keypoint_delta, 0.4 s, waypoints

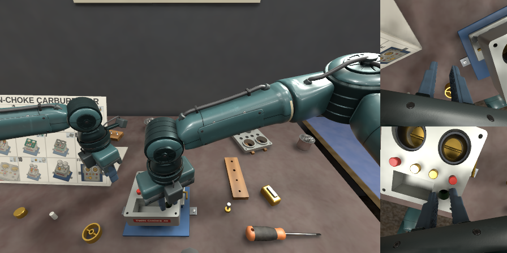R -54 399 224, -5 100 4, 87 2 50, 21. L -229 411 314, 0 100 0, 76 0 -65, 22. Base. Head 0 37. Camera 518, 0 60 80, 100 0 0

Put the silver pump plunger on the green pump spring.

R507477504 B500500500
